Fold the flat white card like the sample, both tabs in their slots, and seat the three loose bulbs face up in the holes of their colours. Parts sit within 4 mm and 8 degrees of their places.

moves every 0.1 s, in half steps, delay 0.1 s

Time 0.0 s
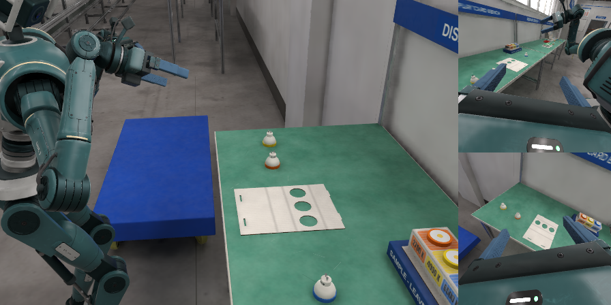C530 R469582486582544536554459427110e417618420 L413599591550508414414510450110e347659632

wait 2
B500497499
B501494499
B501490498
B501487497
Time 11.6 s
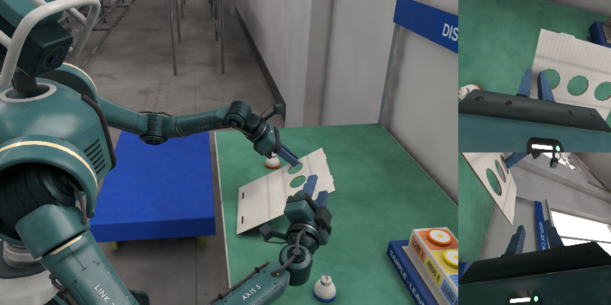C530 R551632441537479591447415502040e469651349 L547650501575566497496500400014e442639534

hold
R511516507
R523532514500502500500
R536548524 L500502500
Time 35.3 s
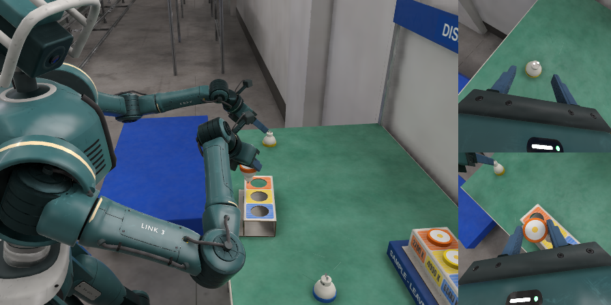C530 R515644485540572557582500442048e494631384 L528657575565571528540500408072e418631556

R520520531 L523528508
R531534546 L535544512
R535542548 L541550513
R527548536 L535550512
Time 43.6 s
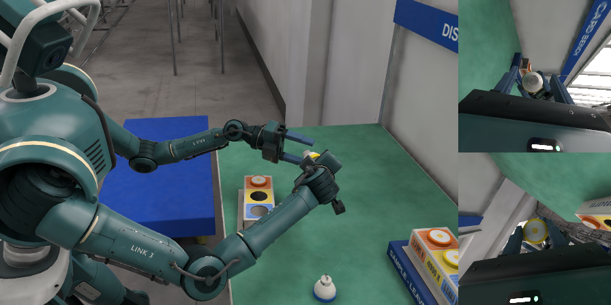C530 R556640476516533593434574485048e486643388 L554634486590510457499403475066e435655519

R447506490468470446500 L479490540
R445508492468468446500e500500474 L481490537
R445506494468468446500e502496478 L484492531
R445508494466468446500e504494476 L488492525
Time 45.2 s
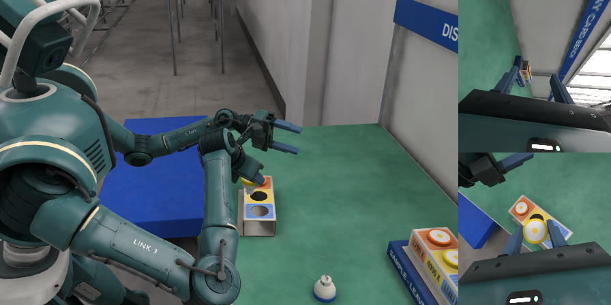C530 R515644469539574555577506437048e492634371 L548631497590510457499403475066e429654528

hold
hold
hold
R509510515
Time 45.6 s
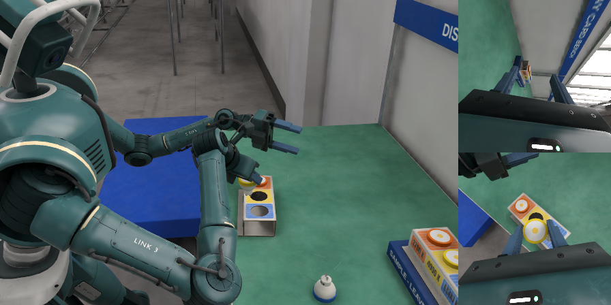C530 R514644469542573554579500439048e492633371 L548631497590510457499403475066e429654528

R520522531
R531534544 L500500502
R535542548500500500500
R527548536
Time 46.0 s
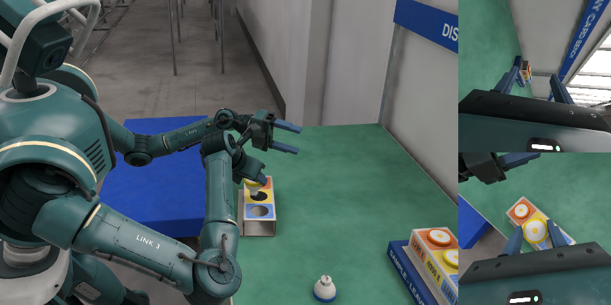C530 R519649476541573554579500439048e492634375 L548631497590510457499403475066e429654528

R514550521
R505546508
R500540502
R500532500
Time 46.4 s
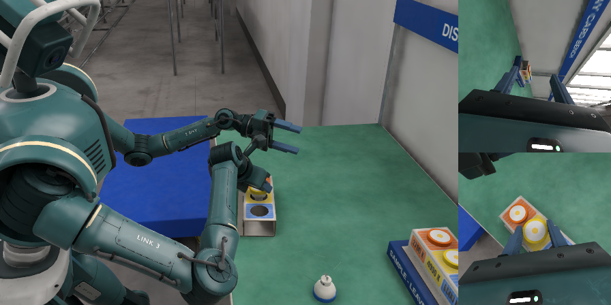C530 R522659480541573554579500439048e490637379 L548631497590510457499403475066e429654528

R500524500500500500511
R500512500
hold
hold
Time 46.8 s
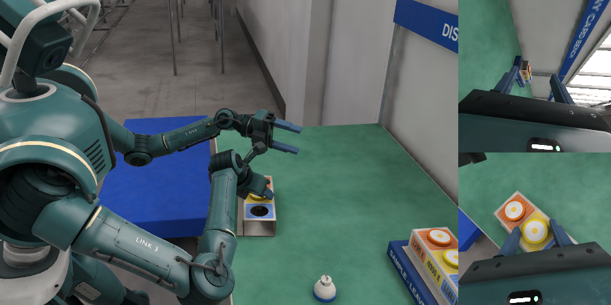C530 R522663480542573554579500439059e489639378 L548631497590510457499403475066e429654528

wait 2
R500480500 L498502494496500506506
R502456496500500500513 L495504486491502513500
R509436479500504500500 L492502478483504517500
R515438453500510500500 L490504473477506522500
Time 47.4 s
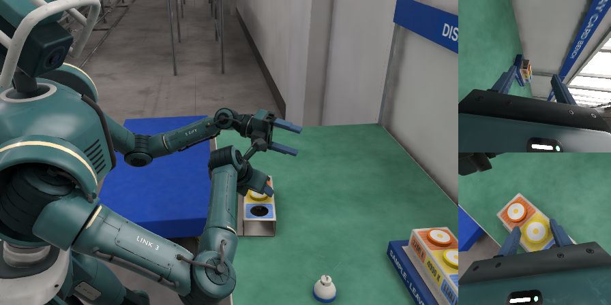C530 R522659479541573554579500439062e490638378 L547632496589513456503402478072e429655527

R523464424500516500500 L488506467474508526500
R529492402500520500500 L485508461470510530500
R532510389498522502500 L485508459468510532500
R532510389498524502500 L485508457468510532500
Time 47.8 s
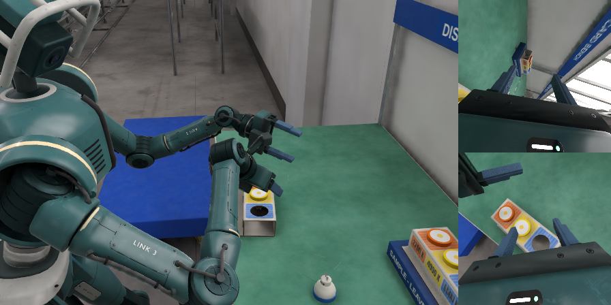C530 R526651465547573549573500431072e490635368 L545633489583520448520402496072e431655525

R532512389500524500500 L483508459468510534500
R532512389500522500500 L483506459466512534500
R532510389500522500500 L483504457466512532500
R531510392498522500500 L483506457468510532500
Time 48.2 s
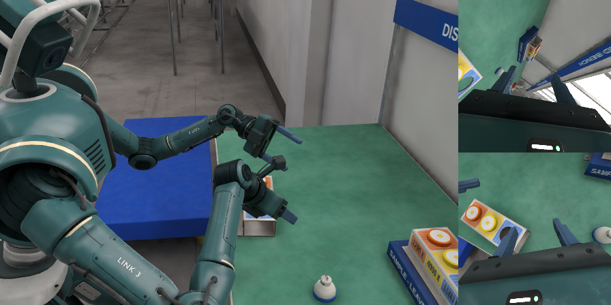C530 R532653442554574541560500420072e485634350 L541634481573525436544412516072e434654522

R530512390498524502500 L483506461470510532500
R530512390500524502500 L485504463472510530500
R529510398500522500500 L488504469476508526500
R526508408498518500500e468468448 L488502473479506521500
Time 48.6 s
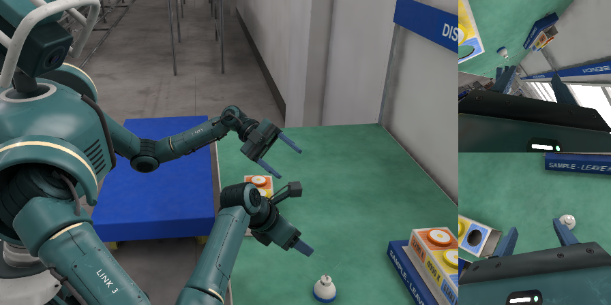C530 R539656418559574531546501411072e477630334 L538635472562525426564429530072e436655519

R519506430498514500500 L491502483485504515500
R513506451500510500500 L495502488489504511500
R506504474500506500500 L498502494
hold
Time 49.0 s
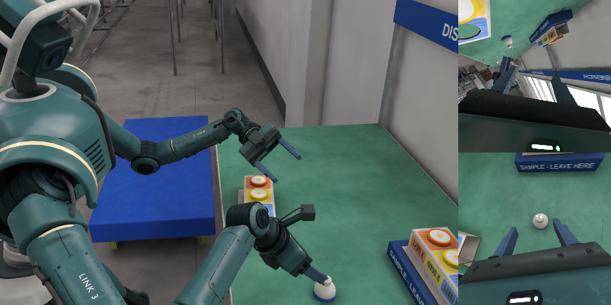C530 R543657403562574524536500407072e471625326 L536636468556523421573442535072e437655517

hold
L500500500
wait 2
R514520505500500500493
R531544510
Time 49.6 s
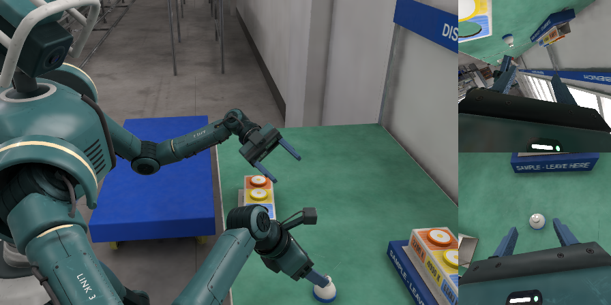C530 R543657402563574524535500406072e470624325 L536636468556523420574442535072e437655516

R541564513
R541570513
R529560510
R517546507
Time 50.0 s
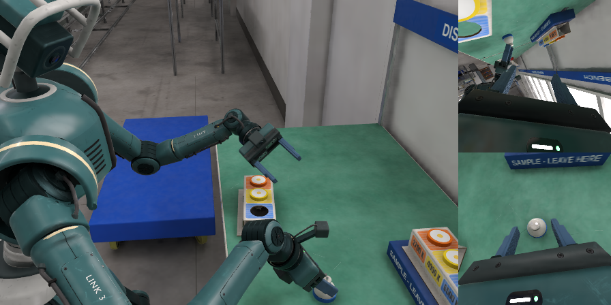C530 R551668404562575524535500406065e473630331 L536636468556523420574442535072e437655516

R506530504
R502520500
R500510500
hold
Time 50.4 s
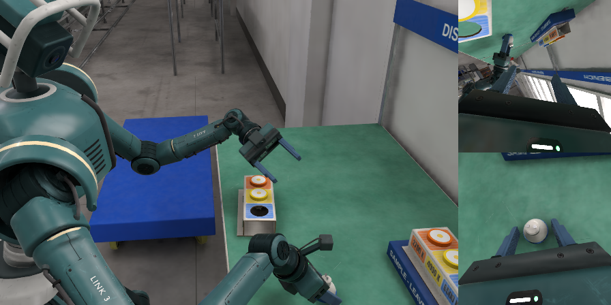C530 R553676405562574524535500406065e472634333 L536636468556523420574442535072e437655516

hold
R500502500500500502476
hold
hold
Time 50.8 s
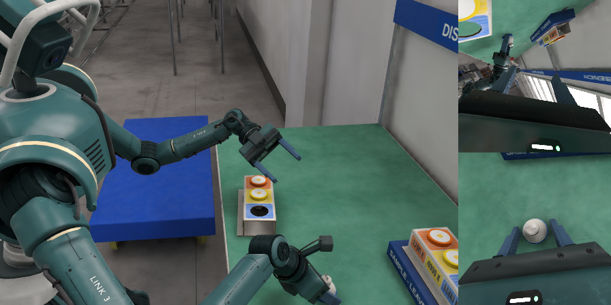C530 R553676404562575523535500406056e472634333 L536636468556523420574442535072e437655516

hold
hold
hold
R500502502500500500492
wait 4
R500480500
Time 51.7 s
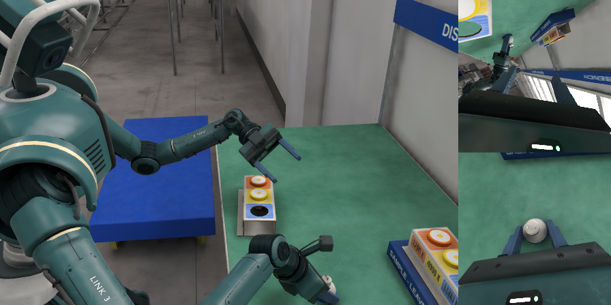C530 R553676405562575523535500406048e473634333 L536636468556523420574442535072e437655516

R500454502
R500422506504500500500
R495410518512502503500e516470495
R491414545531504508500
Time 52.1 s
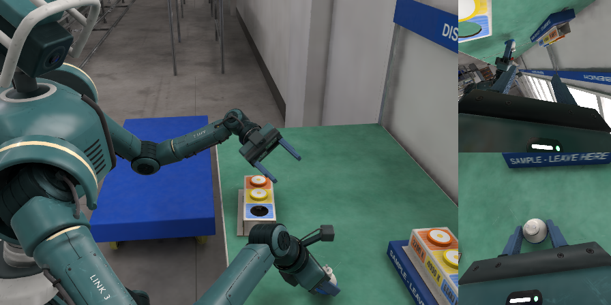C530 R553668405562574524535501406048e474631332 L536636468556523420574442535072e437655517

R485428575547506515500
R481444596559508518500
R479452602563510518500
R479456600565510517500
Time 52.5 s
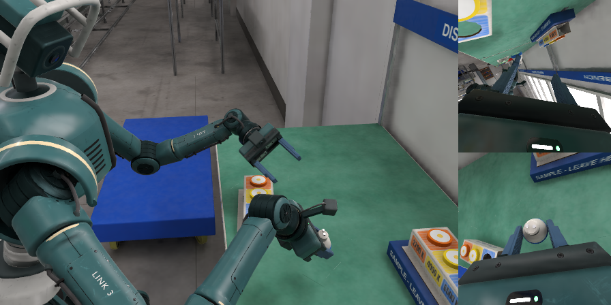C530 R550652419557569544530532410048e477631335 L536636468556523420574442535072e437655516

R479454598565510517500
R479452598563510518500
R480454594561510518500
R484460581555508516500e492546553
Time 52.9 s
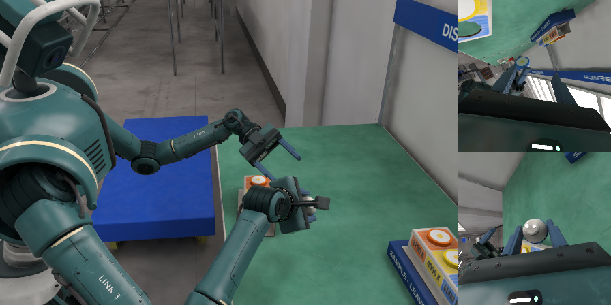C530 R545643440553550568517573433048e476640344 L536636468556523420574442535072e437655516

R486468565545506513500
R491474547533506508500
R492482533523504506500
R497490516
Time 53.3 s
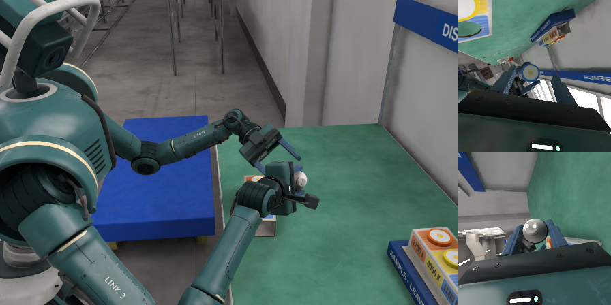C530 R542636454553531579506592461048e474649355 L536636468556523420574442535072e437655516

R498498506504500500500
hold
hold
L507500485500500500493
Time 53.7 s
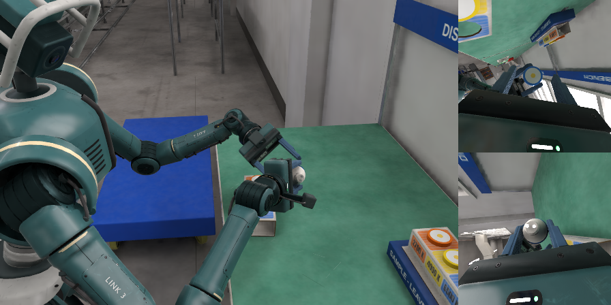C530 R542635457553527580505594465048e473651357 L536636468556523420574442535072e437655516

L514498471
L517496461
L515494461
L512494465
